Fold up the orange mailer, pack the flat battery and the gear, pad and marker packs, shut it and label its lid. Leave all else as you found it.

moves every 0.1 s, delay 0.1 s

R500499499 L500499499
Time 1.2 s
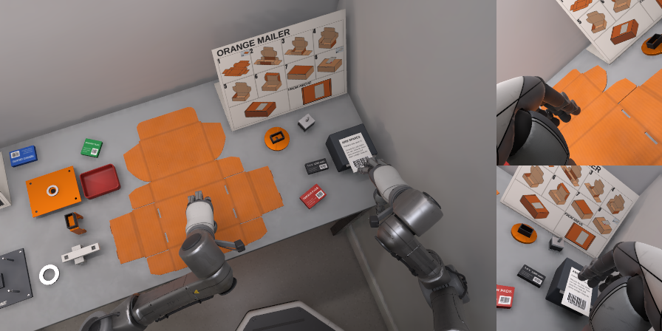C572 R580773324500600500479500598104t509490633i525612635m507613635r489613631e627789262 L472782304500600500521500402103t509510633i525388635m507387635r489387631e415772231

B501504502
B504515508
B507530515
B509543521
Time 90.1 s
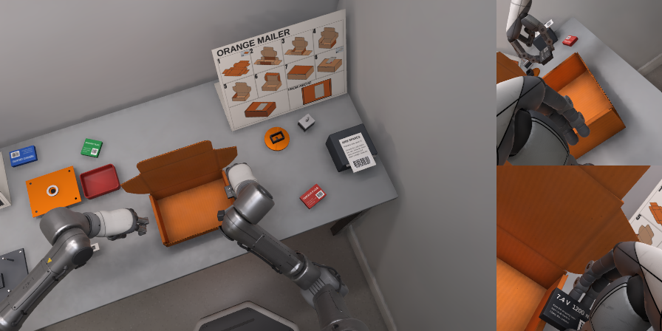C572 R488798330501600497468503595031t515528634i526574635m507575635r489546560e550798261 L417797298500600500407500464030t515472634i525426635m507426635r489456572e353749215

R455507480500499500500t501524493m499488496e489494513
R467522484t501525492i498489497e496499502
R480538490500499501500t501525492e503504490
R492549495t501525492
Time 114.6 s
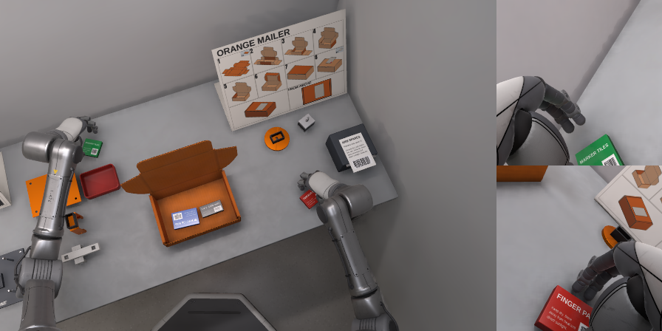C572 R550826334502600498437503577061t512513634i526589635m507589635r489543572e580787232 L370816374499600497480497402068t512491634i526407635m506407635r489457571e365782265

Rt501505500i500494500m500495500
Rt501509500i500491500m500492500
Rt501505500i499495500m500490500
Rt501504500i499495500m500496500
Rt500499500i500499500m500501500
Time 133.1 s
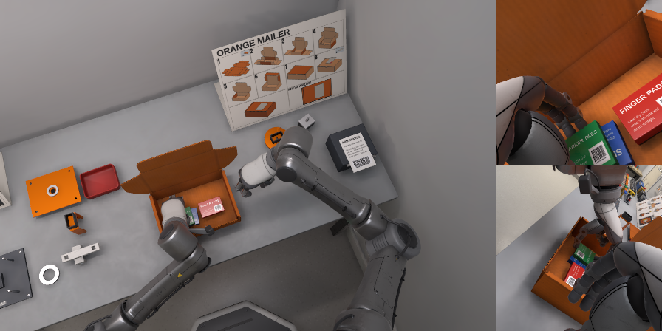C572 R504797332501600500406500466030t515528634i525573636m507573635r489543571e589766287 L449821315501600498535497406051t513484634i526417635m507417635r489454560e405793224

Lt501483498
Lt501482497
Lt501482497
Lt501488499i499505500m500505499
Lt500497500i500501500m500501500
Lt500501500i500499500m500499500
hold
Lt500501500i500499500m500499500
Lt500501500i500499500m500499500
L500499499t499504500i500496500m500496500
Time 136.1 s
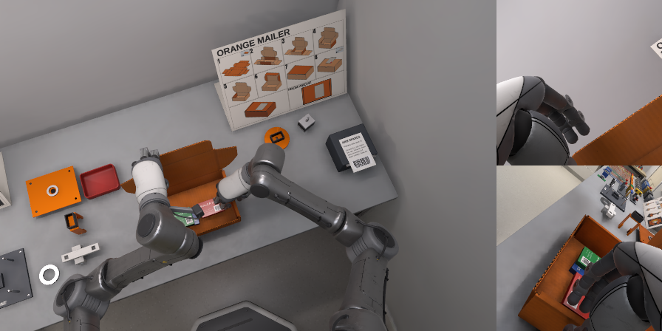C572 R488812325500600500406500465023t515531634i525570635m507571635r489543571e578775284 L441752334485591539532542415031t515473634i526425635m507426635r489457572e398769252

R499521499m500496501 L493522515t500498500i500502500m500502500
R500519498t501503500i500495500m500495500 L497517503t500498501i500505500m500503501
R500515498t501505500i500495500m500495500 L499513497t501495500m500504500
R501510499t501508498i500496498m500496498r500500501 L499509497i500505500m500505500
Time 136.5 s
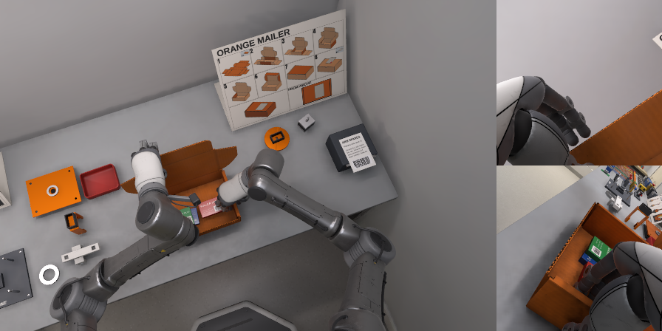C572 R488819325499600500406500465015t516535634i526565636m507565635r489544569e577778282 L439759338485591540532542415027t515471634i526429635m507428635r489457572e397771250

R502510499t502520494i498490497m499491496r500501500 Lt500496499i500502499m500502499
Rt503529487i498486494m499487493r500501498 Lt501486496i499507498m500506498r500500497
Rt502523491i498490497m499491496r500501498 Lt502475491i498512496m500511495
Rt502521492i499492497m500493497r500501498 Lt503473489i498514496m499513495r500500497
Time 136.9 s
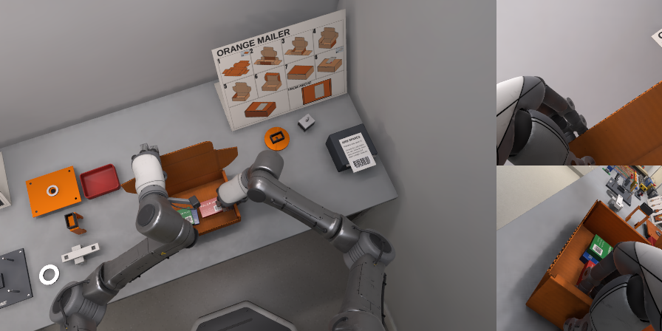C572 R487820325499600502407500464004t517539633i525559634m506559633r489546565e577778282 L439760338485590540531543415004t518456631i525437634m507436633r489457569e397772248

Rt502519493i498494498m500495498r500501498 Lt501483493r500500497
Rt501517494i499495498m500496498r500500498 Lt499493498i499505499m500505499r500500497
Rt501514495i499496498m500497499r500500498 Lt501483492i498510496m500509496r500500497
R501506498t501513496i500496499 Lt501478489i498513495m500511495r500499497
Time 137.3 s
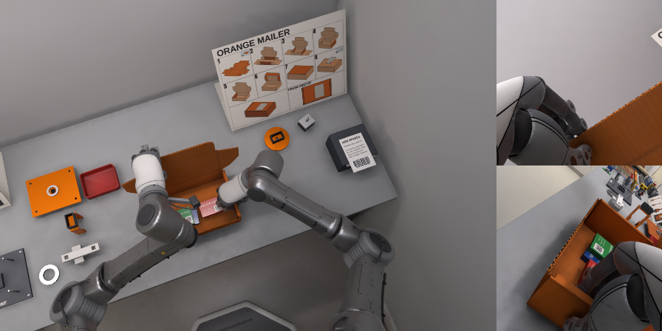C572 R488820325500600501407500465005t517539633i525560634m506560633r489548563e577778282 L439760338485591540532542415000t518454630i525439634m506438633r489457566e397772248

Rt501513496r500499498 L502500496505500502500t501478488m499512494r500499497
Rt501514495 L504501491512500504500t502476488i498516494m499514494r500499497
Rt501514495 L505502487517500506500t502476488m499515493r500499497
Rt501513496m500498500 L506502486518500506500t502476488
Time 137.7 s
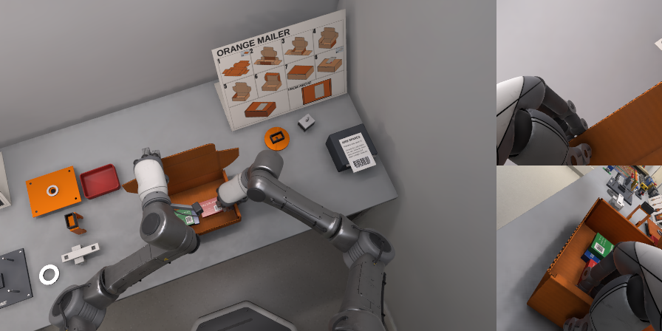C572 R487821325500600501407500464005t517539633i525560634m507560633r489548561e577778282 L439760336482585549530553420000t518452630i525439634m507439633r489455562e396774245

Rt501512496 L505503492515500505500t502475488i496517493m499516492r500499498e491507485
L501504500512500504500t502475488m498516492r500498499
Rt501512497i499497499 L499507504512500505500t502476487i496518492
Rt501511497 L500511502513500505500t502476488m496517491
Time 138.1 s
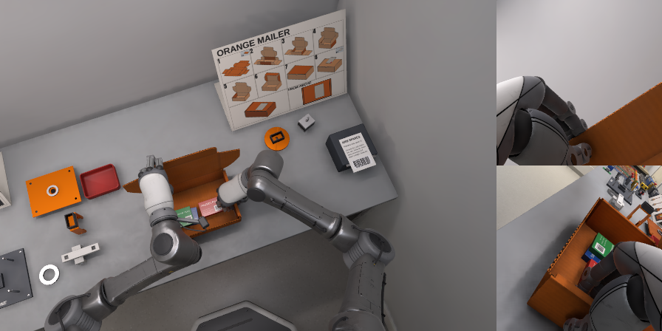C572 R488821325500600501406500465005t517538633i525560634m507560634r489547560e577778282 L440761334476571566525570433000t519451630i524438635m508438634r489453560e393777239

Rt501511497i499498499 L502516495514500505500t502476488m498518490
Rt501510497m500499499 L504520489514500505500t501477488
Rt501509497 L505526486514500505500t502476487i498518492m499517491e495511481
L506529487513501505500t502478488e496509483
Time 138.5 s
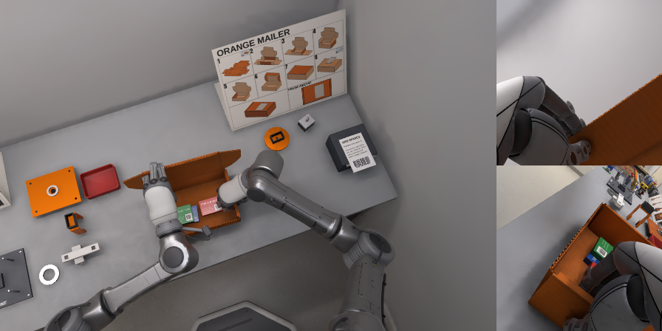C572 R488821325500600501406500465006t517538634i525560634m507559633r489547560e577778282 L441765332470554578519584449000t519448629i524437635m510436635r489453560e391781233

Rt501511497 L505529490514501505500t502479488e497508487
Rt502514496i500497499m500498500 L504526493516500506500t502477487e500506491
Rt502516495i499496499m500497499 L503521495514500505500t502475486e502503496
Rt502516495 L503516497510501504500t503474485i498518493m498516492
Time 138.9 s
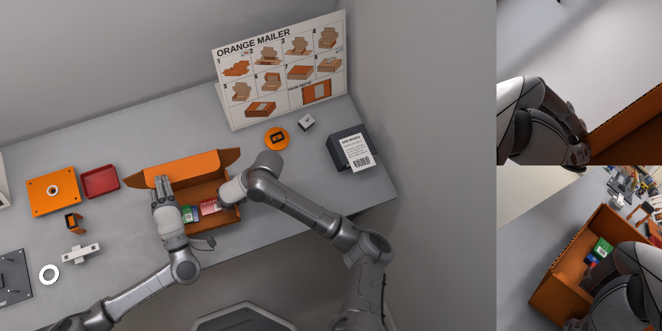C572 R488821325500600501406500465006t517538634i525560634m507559633r489547560e577778282 L443774328467533588512595470000t518452631i524438635m508437635r489453560e389784227

Rt502514496m499498499 L503511498505501502500t503473485
Rt502512496i500497499 Lt503473484
Rt502511497i500498499m500499500 Lt503472484
Rt502510497 Lt503472484
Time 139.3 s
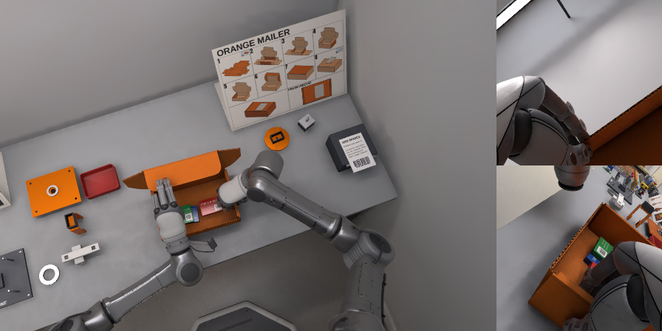C572 R488821325500600501406500465006t516538634i525560634m506559633r489547560e577778282 L443776327466524591509597477000t518452631i523438635m507437635r489453560e390784227

R500500500500500500500i500499499m501500500 L500500500500500500500t503472484
Rm500500499 Lt503472484m499516493
Lt503472484m499515493
Rm499498499 L501501500t502472484i499517493
Lt502472484
